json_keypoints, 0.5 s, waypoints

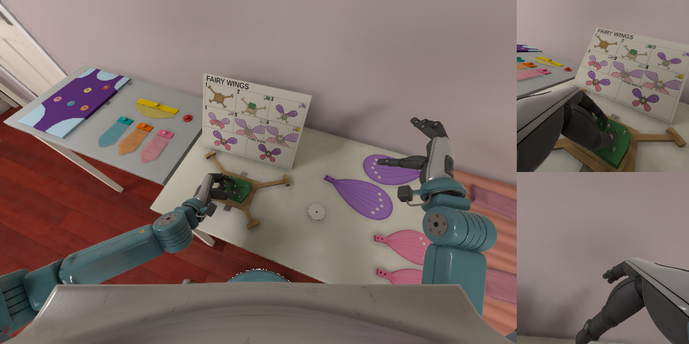R 468 -345 198, 79 20 -57, 57 -56 60, 96, tips 15 -12 123, 21 106 124, 4 106 125. L 431 76 33, 32 -73 -61, -91 -41 1, 12, tips 15 -28 125, 15 -65 125, 6 -44 74. Base. Head 0 60. Camera 168 0 575, 50 0 -87, 0 -100 0
{"right": {"points": [372.8, -369.2, 266.3, 434.9, -312.3, 163.0, 501.4, -377.6, 232.1], "thumb": [15.0, -12.0, 123.1], "index": [21.2, 105.6, 124.2], "middle": [4.0, 106.3, 125.3]}, "left": {"points": [392.9, 163.8, 106.1, 416.8, 69.9, 33.6, 445.7, 82.7, 33.3], "thumb": [15.2, -27.8, 124.6], "index": [15.4, -65.3, 125.1], "middle": [6.3, -43.7, 73.8]}, "base": [0.0, 0.0, 0.000], "head": [-0.001, 1.046]}

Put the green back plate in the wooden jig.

{"left": {"points": [401.6, 168.3, 142.2, 429.2, 75.9, 69.6, 452.9, 86.3, 70.1], "thumb": [15.3, -32.9, 124.6], "index": [15.4, -61.3, 125.1], "middle": [6.3, -43.7, 74.0]}, "base": [-0.3, -0.1, 0.000], "head": [-0.003, 1.045]}
